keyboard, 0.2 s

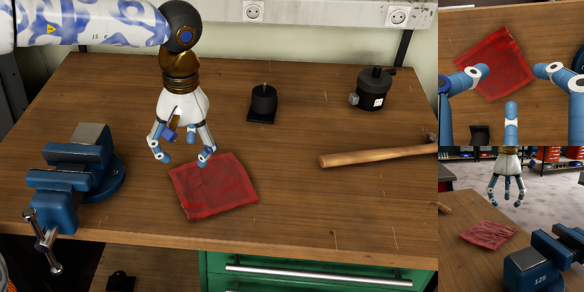R -66 526 575, -1 100 1, -77 -1 64, 60, tips 0 -38 147, 33 19 147, -33 19 147. Camera 1571, -1 67 75, 100 1 0

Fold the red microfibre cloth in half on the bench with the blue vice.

> d3 f1 s1 q1 x2 thumb 0 2 0 index -2 -1 0 middle 2 -2 0
